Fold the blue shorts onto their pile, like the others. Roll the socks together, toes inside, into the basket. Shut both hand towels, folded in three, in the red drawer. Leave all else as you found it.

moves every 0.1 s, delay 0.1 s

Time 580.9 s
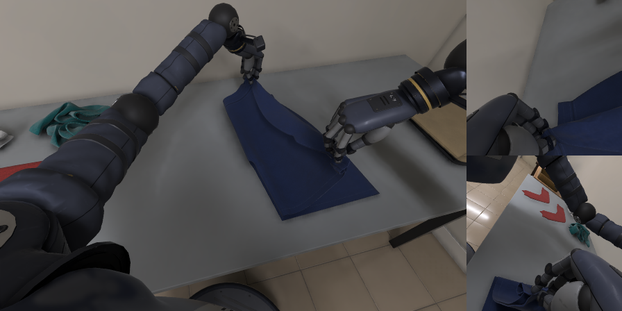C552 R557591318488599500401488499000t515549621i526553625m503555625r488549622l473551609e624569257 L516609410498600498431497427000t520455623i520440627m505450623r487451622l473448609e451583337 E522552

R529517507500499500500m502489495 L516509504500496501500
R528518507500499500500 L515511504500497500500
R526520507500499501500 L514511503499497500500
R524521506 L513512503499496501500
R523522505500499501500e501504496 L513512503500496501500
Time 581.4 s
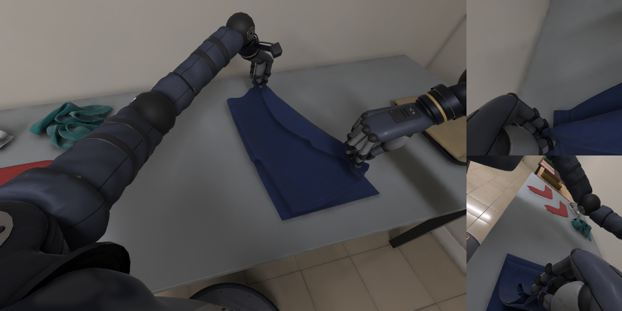C552 R570601321486599500401486497000t515549621i526553625m503555626r488549622l473551609e625573254 L524614412497600496436495424000t520455623i520440627m505450623r487451622l473448609e458582336 E522552

R521523505 L512513503500496500500
R518523504 L510513503500496500500
R514520503500499500500 L508512502499497501500
R511515503 L505509502499498501500
R507510502 L504505501500498500500
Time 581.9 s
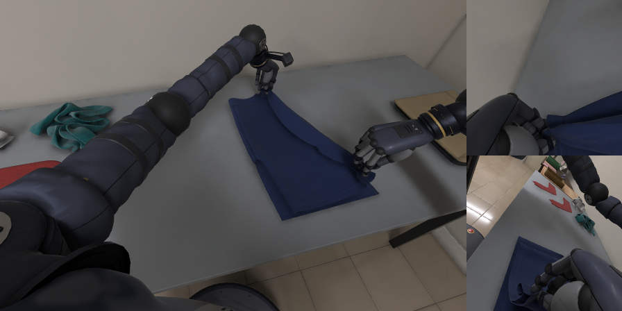C552 R580613324485599499401485495000t515549621i526553625m503555626r488549622l473551609e625577253 L529622413496600495441493420000t520455623i520440627m505450623r487451622l473448609e466581335 E522552

R503504500500500500500
R500500500
hold
hold
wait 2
R496495498 L497497499500501500500
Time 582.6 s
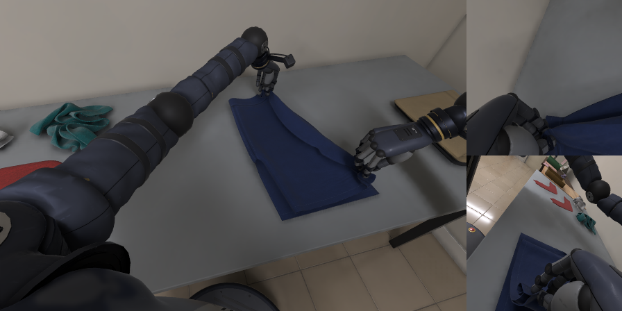C552 R582615324485599499401485495000t515549621i526553625m503555626r488549622l473551609e624578253 L530623413496600495442493419000t520455623i520440627m505450623r487451622l473448609e468581335 E522552

R491489497 L494493498501501499500
R487484496 L491490497501501499500
R483481495 L488488497501502499500
R480479494500501500500 L486486497501503499500
R478478494 L485486497501503499500
